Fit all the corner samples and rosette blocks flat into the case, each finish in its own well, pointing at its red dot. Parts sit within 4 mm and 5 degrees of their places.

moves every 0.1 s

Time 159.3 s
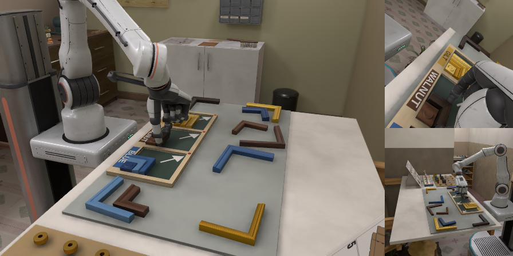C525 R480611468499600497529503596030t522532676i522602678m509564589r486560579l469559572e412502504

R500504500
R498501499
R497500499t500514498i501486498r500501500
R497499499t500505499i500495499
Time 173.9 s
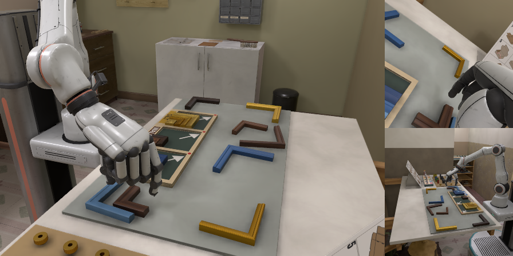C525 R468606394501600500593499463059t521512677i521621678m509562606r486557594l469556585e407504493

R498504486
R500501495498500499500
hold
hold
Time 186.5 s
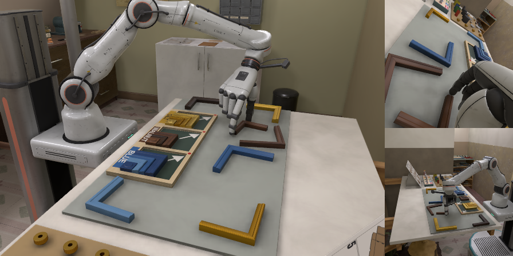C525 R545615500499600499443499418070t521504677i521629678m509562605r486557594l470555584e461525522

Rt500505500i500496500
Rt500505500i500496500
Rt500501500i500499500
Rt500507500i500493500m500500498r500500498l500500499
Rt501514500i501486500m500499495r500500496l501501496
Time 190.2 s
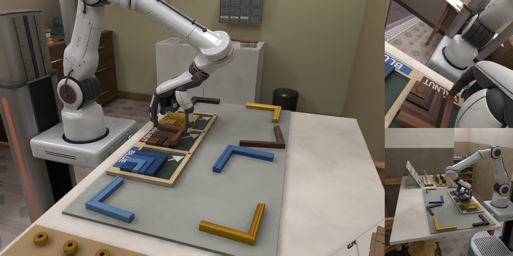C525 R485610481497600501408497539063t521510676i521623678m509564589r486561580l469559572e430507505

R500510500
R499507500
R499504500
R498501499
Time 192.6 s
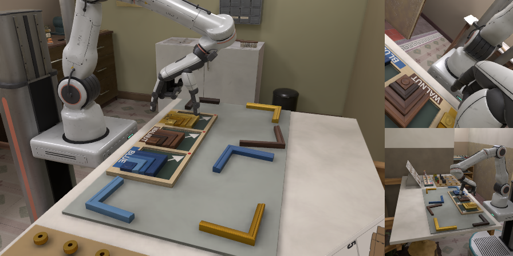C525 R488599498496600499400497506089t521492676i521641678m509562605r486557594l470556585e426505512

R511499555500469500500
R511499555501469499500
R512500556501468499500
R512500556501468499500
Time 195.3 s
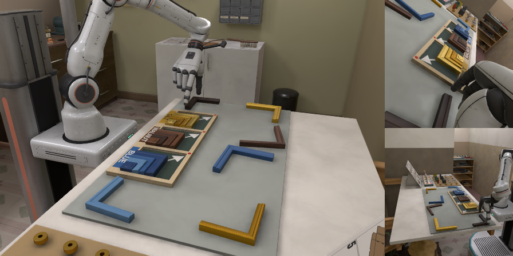C525 R502611562500600499464499407089t521492676i521641678m509562605r486557594l470556585e432510539

R499510499
R499507499
R499504499
R499502500
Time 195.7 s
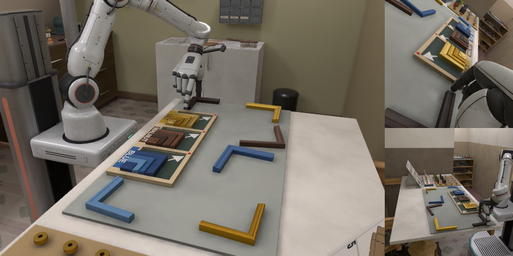C525 R502615562500600499464499407089t521492676i521641678m509562605r486557594l470556585e433510540

hold
hold
Rt500504500i500497500
Rt500506500i500494500
hold
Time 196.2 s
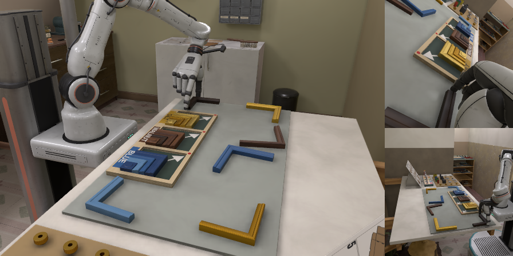C525 R502616562500600499464499407083t521495677i521638678m509562605r486557594l470556585e433510540

Rt500502500
Rt500507502i500493502m500500499r500500499l500500499
Rt501515502i501486502m500499495r500500496l501500496
Rt501520502i501481503
Rm500500495r500500496l501501496
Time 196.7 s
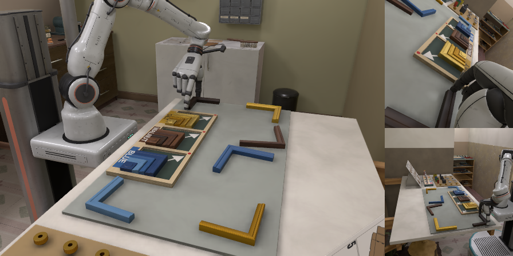C525 R502616562500600499464499407080t522498677i521636678m509561601r486557590l470556582e433510540

Rm500500495r500500496l501501496
Ri501481502r500500496
Rm500500496r500501496l500501497
Rm500500496r500501496l500501497
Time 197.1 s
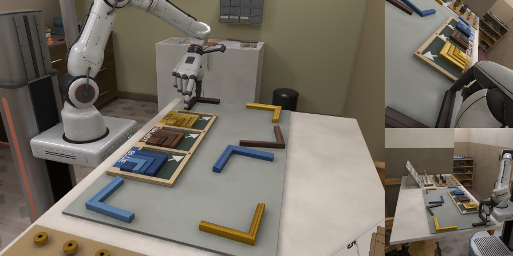C525 R502616562500600499464499407079t522498677i521635679m509561596r486557586l470557577e433510540

R500498499
R500495499m500500496r499501496l500501497
R499488499
R499481499t500519501m500501497r499502498l500501498
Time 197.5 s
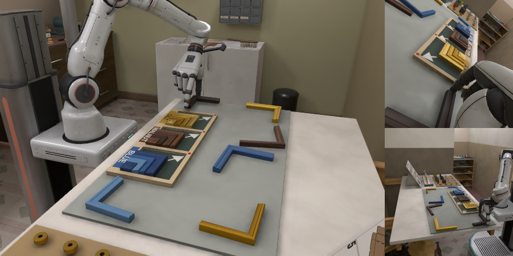C525 R502613562500600499464499407079t522498677i521635679m509561591r486558581l469558574e432510539

R500476499
R500475498500501500500m500502499r500502499l500501499
R498477491500505500500
R496481482500510500500
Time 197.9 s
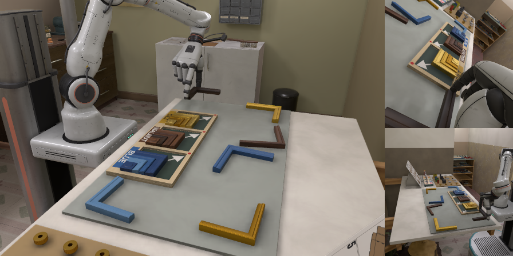C525 R502603561500600499461499408080t522498677i521635679m509563589r486560580l469560573e430508537

R494488468500518500500
R493494457500525500500
R492497450500529500500
R490499447500532501500
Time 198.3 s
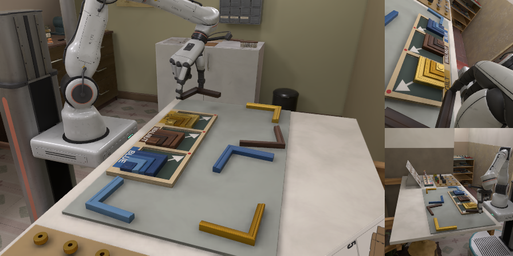C525 R499599544500600500432500427081t521498677i521635679m509564589r486560580l469560573e428506529

R490500446499532501500
R491500446499532501500
R491499446499531501500
R490499446499532500500
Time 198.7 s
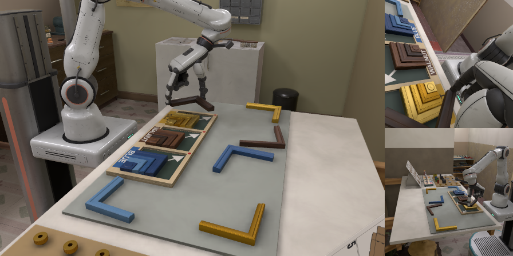C525 R496599520499600501405500468081t521498677i521635679m509564589r486560580l469560573e428505520

R490500446499532500500
R490500447499531501500
R491501449499529501500
R492503454499527500500
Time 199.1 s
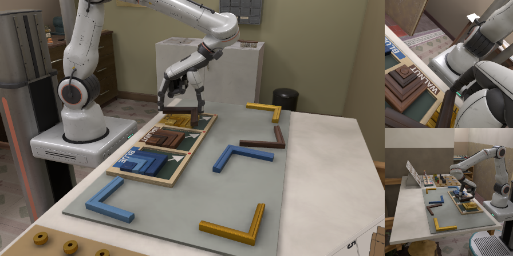C525 R492600497499600501401499515081t521498677i521635679m509564589r486560580l469560573e429506512

R493507465499521500500
R495511477499513500500
R497513489499506500500
R499512497
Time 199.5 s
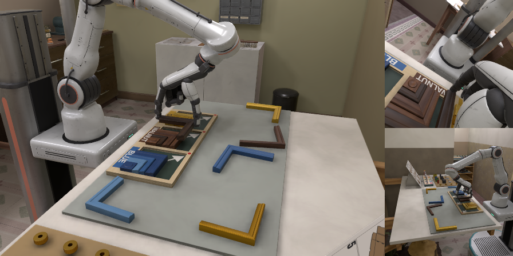C525 R490605486499600502407498538081t521498677i521635679m509564589r486560580l469560573e431507506

R499508500
R499504500
hold
hold
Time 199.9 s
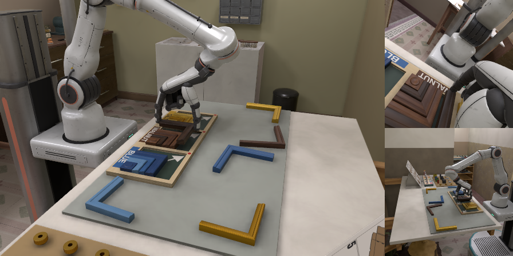C525 R490607485499600501407499537081t521498677i521635679m509564589r486560580l469560573e431507506

R499499500500500499500
hold
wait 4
R499499501
hold
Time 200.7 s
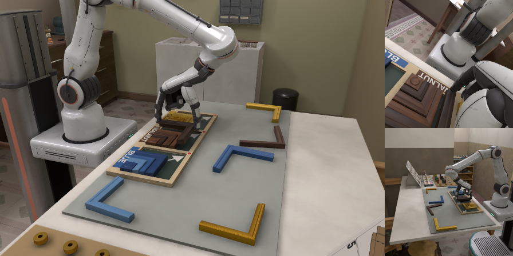C525 R490607486500600501407499537081t521498677i521635679m509564589r486560580l469560573e431507506

hold
hold
R499503500499500500500
R499508500
R499510500499501501500
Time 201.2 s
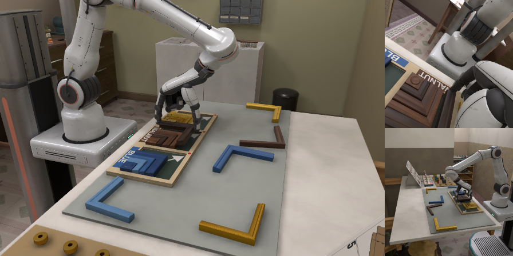C525 R490608486499600500407499537081t521498677i521635679m509564589r486560580l469560573e431507506

R500509500
R499506500
R499504500
R498501499
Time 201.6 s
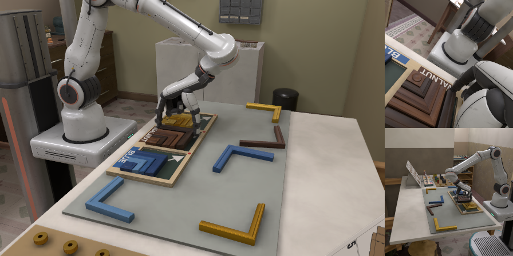C525 R490612486498600499408499538081t521498677i521635679m509564589r486560580l469560573e433508506

R497500499500500500500t501514502i500487502r500501499
R496500498t500505501i500496501
R497500498500500501500t500499500i500501500r500499500
Ri500501500r500499500
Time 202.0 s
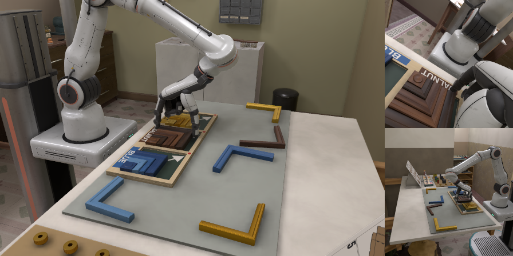C525 R489613485498600500408498538082t521497677i521637679m509564589r486561580l469560572e433508506

Rt500498500i500501500
Rt500498500i500502500
Rt500497500i500502500
hold
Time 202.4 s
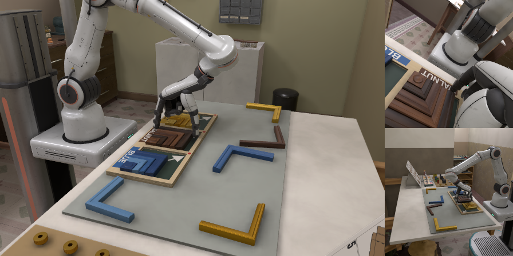C525 R489613485497600499408498538086t521495677i521640678m509564589r486560580l469560572e433508506

Rt500496500i500499501
R499499500
R499498500
R500495500t500495499
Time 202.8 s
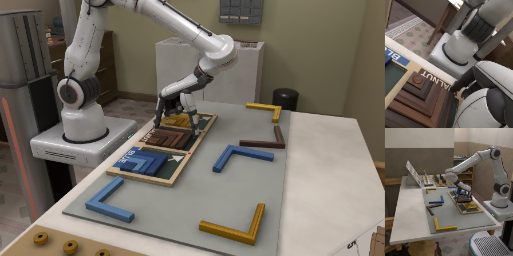C525 R489612485497600499408498538086t521494678i521639679m509564589r486560580l469560572e433508506

R500488499
R499481499i500501499m500499505r500499502l501498503
R498477497t500501500i500502499m500498510r500498509l500498504
R496477492t500501500m500498510l501497508
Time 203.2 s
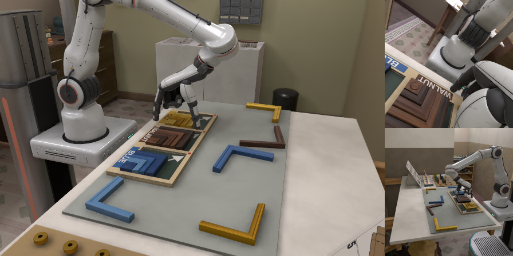C525 R489604484498600500408498538089t521491677i521640678m509562597r486558585l469558576e430507506

R492482480500501500500i500502500m500500509r500499505l500499505
R488488467m500500506r500500503l500500504
R484494455500502500500r500500503l500500502
R482498447500502500500m500500502l501500502
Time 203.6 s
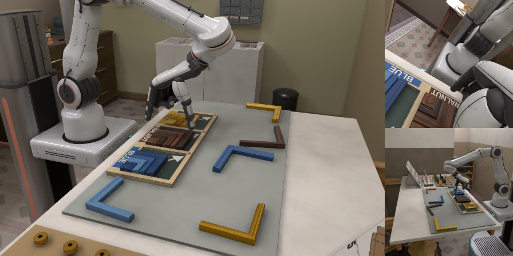C525 R483599468499600500408499540089t521491677i521641678m509561604r486558591l469557581e428506504

R480500443500502500500r500500503l501500502
R480500442499502500500r500500503l501500502
R479500442499502500500l500499502
R480500443499502500500
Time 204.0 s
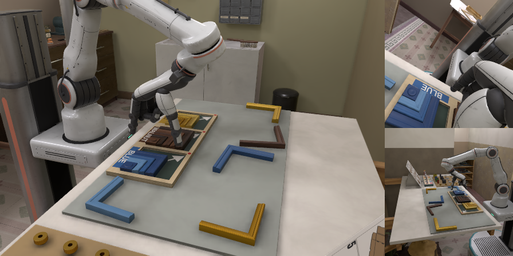C525 R476599446500600501410499543089t521491677i521641678m509562605r486557593l470556584e429508495

R480500442l500499501
R480501442498501500500
R480504443498502500500
R479506442498502500500
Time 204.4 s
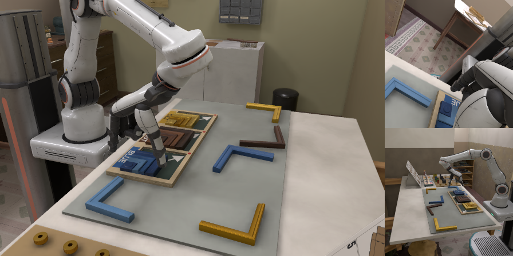C525 R467600420500600501411499545089t521491677i521641678m509562605r486557594l469555585e431513483

R480510443498502500500
R481514444
R483515451498501499500
R486512462498501499500
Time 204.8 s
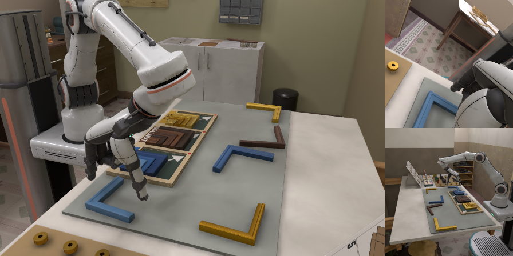C525 R459605396500600501412500548089t521491677i521641678m509562605r486557594l469555585e433522468

R491507476
R496504488
hold
R500499500499500500500
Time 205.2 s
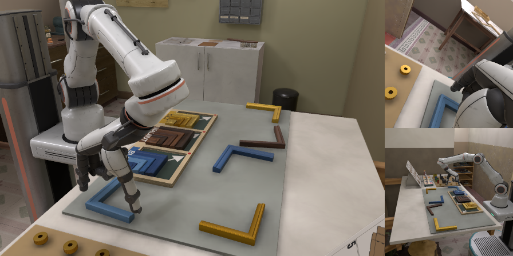C525 R456608389501600500412501548089t521491677i521641678m509562605r486557594l469555585e433526464

hold
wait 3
R500499502
hold
hold
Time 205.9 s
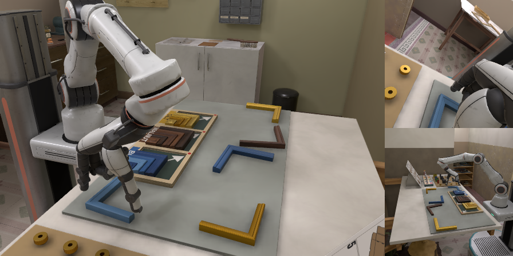C525 R457608389501600500412501548089t521491677i521641678m509562605r486557594l469555585e433526464

hold
R500504502
R500509502
R500512501
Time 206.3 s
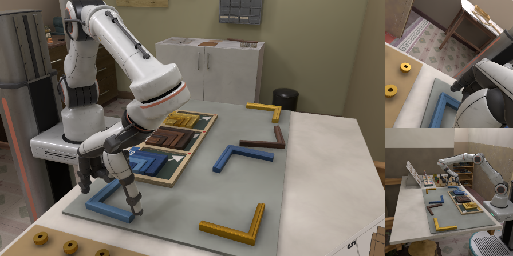C525 R457611389501600500412501548089t521491677i521641678m509562605r486557594l469555585e434526464

R499512501
R499510501
R499507501t500502500i500499500
R499504501t500508500i500493500
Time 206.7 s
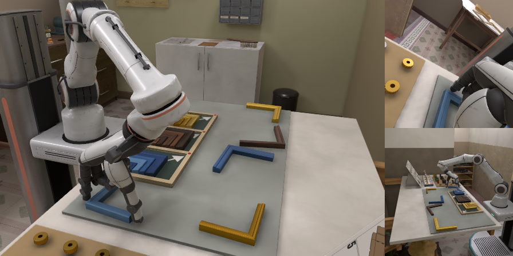C525 R457615389501600500412501548087t521493677i521640679m509562605r486557594l469555585e434527463

R499502501t500501500i500497500
Rt500506501i500495501m500500498r500500498l501500498
Rt500502500i500499500m500501500r499500500l501500500
R500499501t500511501i500492501m500500497r499500497l501501498
Rt500516501i500485501m500500495r500500496l501500496
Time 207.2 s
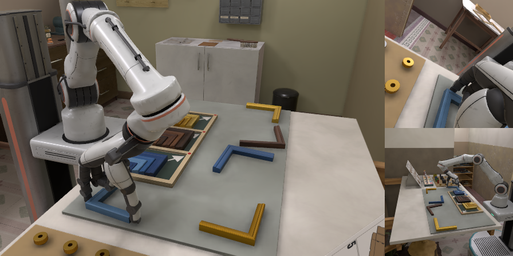C525 R457616389501600500412501548080t521498677i521636679m509562604r486557593l470556584e434527463

Rt501517501i501483502l501501496
R499497501t501518501i501483502m500500495r500500496l501501496
R499494501i501483502m500500496r500500496l501501497
R499488501t500517501m500500496r500501496l500501497
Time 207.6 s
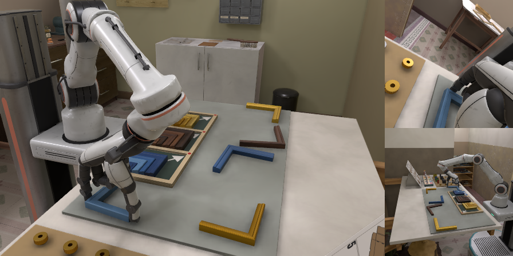C525 R457615389501600500412501548077t522500677i521635679m509562597r486557587l470557578e434527463

R500482501m500500496r500501496l500501497
R500477501m500500496r500501496l500501497
R500476502500499500500m500500496r499501496l500501497
R499477503500495501500
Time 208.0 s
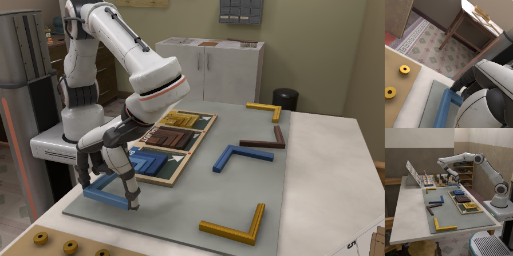C525 R457606389501600500412501548078t522500677i521635679m509562592r486558582l470558574e433525465

R498480505500489501500m500501497r499502498l500501498
R498487508500481500500
R499494511500474500500
R500497512500469500500m500501500r500502499
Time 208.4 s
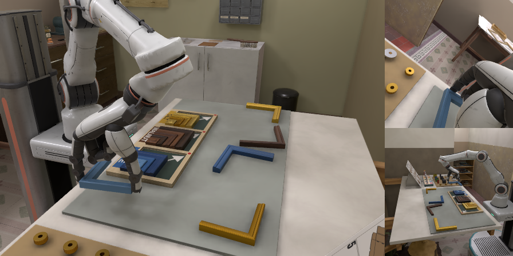C525 R456600392501600500402501521078t522500677i521635679m509563589r486560580l469559573e431518473

R501498513500467501500
R502498513500466501500
R504499514500466500500
R505499514500466500500
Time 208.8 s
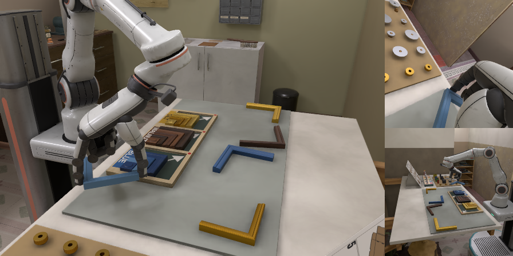C525 R457600397500600501405500470078t522500677i521635679m509564589r486561580l469559572e424508488

R507499515499467500500
R508499516499467500500
R509498517500466499500
R509499518500466499500
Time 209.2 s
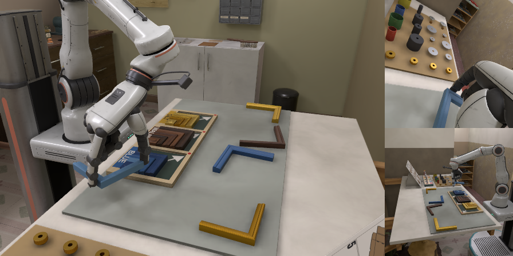C525 R461600404499600500432500427078t522500677i521635679m509564589r486561580l469559572e413503503

R510499519500466499500
R511499520500467499500
R511499521500467499500
R511499523500467499500
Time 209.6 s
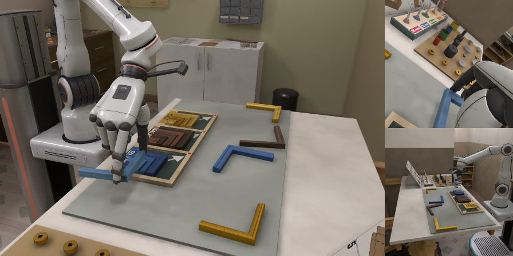C525 R466600413499600500478500403078t522500677i521635679m509564589r486561580l469559572e401501516

R511499524500467499500
R511499525500467499500
R510499525501469498500
R508499524501472498500
